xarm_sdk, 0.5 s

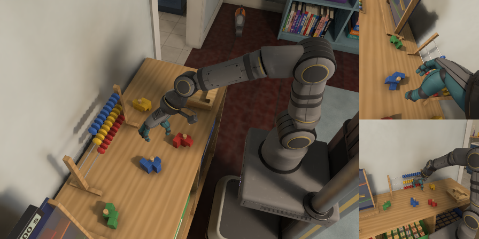R 474 98 165, -1 -1 -100, 85 53 -1, 53, tips 13 5 105, 20 69 105, 5 71 105. Base. Camera 280 563 897, 15 -59 -79, -97 -25 0
arm.set_servo_cartesian([474.0, 98.1, 165.4, -179.5, 0.1, 121.7])
arm.set_gripper_position(556)
arm.move_thumb(13.0, 4.6, 104.8)
arm.move_index(19.7, 68.5, 105.4)
arm.move_middle(5.2, 71.3, 105.3)
base.move(0.0, 0.0, 0.0)

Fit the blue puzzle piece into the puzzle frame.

arm.set_servo_cartesian([488.7, 127.6, 81.4, -180.0, -0.1, 134.9])
arm.set_gripper_position(296)
arm.move_thumb(13.4, 22.5, 102.6)
arm.move_index(19.2, 54.2, 104.0)
arm.move_middle(5.2, 56.2, 103.3)
base.move(0.0, 0.1, 0.0)
